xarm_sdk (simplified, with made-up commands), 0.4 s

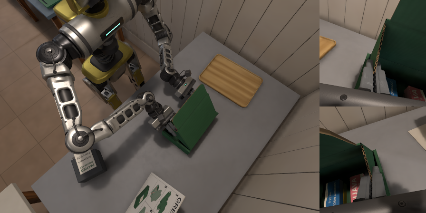R 509 -108 143, 81 -4 -59, -10 -99 -6, 2. L 510 110 130, 96 6 -26, 8 -99 7, 2. Base. Camera 578 -301 926, -24 30 -92, 79 62 0
right.set_servo_cartesian([509.1, -107.7, 143.0, -174.0, -53.6, -10.5])
right.set_gripper_position(16)
left.set_servo_cartesian([510.0, 109.8, 130.2, 164.9, -74.6, 19.3])
left.set_gripper_position(16)
base.move(0.0, 0.0, 0.0)

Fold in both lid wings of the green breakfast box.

right.set_servo_cartesian([509.3, -107.7, 142.9, -174.0, -53.5, -10.5])
right.set_gripper_position(140)
left.set_servo_cartesian([510.3, 109.8, 130.3, 165.0, -74.6, 19.1])
left.set_gripper_position(0)
base.move(-0.2, 0.1, 0.0)
